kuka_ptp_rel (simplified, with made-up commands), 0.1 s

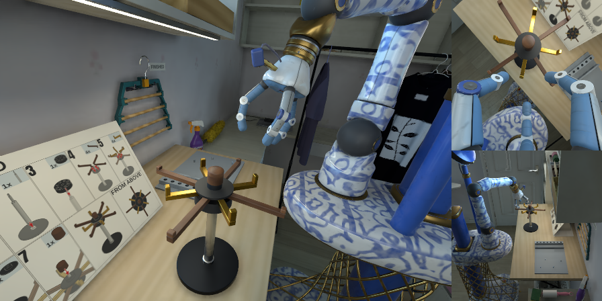R joints -52 -12 -4 118 -1 54 118, 315 271 1181, 23 25 -94, 36 -92 -15, 69, tips 0 -42 147, 37 21 146, -37 21 146. Torso joints 573. Base. Camera 278 676 1316, 24 -88 -41, -95 -30 9

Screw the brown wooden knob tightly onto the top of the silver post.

END
